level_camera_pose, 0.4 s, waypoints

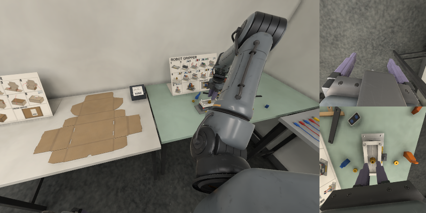R 362 533 655, 1 100 0, 39 0 -92, 23. L -321 672 1, 0 100 0, 10 0 99, 94. Base. Head -84 44. Camera 1447, 0 69 72, 100 0 0
R591633414501600500539500408023 L420668250500600500510500599094 B500500500 E500500

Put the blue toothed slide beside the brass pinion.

R591632414501600500539500408023
